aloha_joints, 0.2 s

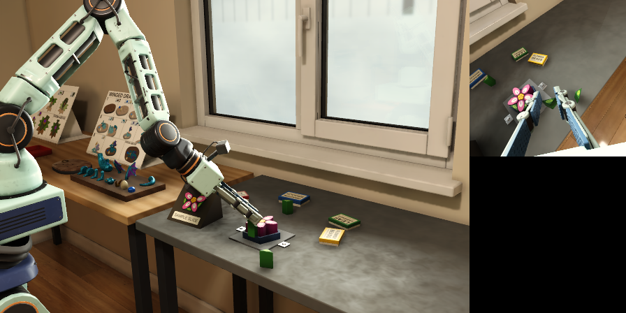R joints 7 44 -48 132 139 45 50, 413 -386 907, 57 -42 -70, -60 -80 0, 30. Torso joints 367. Base. Camera -398 -1093 1343, 71 66 -27, 67 -74 -4
[0.130, 0.768, -0.845, 2.305, 2.418, 0.790, 0.864, 0.21, 0.367, 0.000, 0.000, 0.000]

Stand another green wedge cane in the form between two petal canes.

[0.052, 0.731, -0.837, 2.225, 2.398, 0.648, 0.963, 0.00, 0.367, 0.000, 0.000, 0.000]
